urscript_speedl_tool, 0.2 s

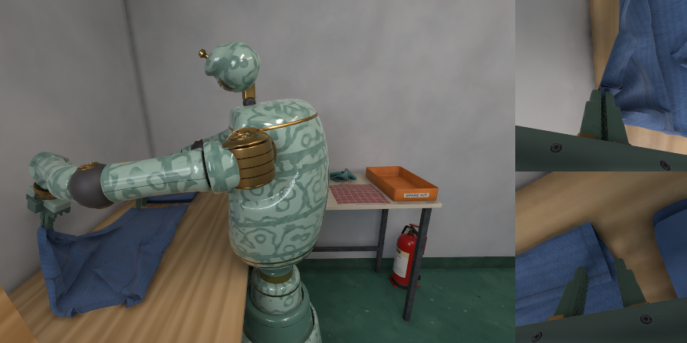R -619 526 1134, -34 94 8, 25 0 97, 34. L -661 357 661, -44 89 12, 83 46 -31, 4. Base. Camera 1357, -1 31 95, 100 4 0

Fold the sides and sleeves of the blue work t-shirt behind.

speedl(in_tool([-0.012, 0.001, 0.042, 0.00, 0.00, 0.00]), a=5) # right
rq_move(176) # right
speedl(in_tool([0.000, 0.000, 0.000, 0.00, 0.00, 0.00]), a=5) # left
rq_move(243) # left
set_base([0.000, 0.000, 0.00])
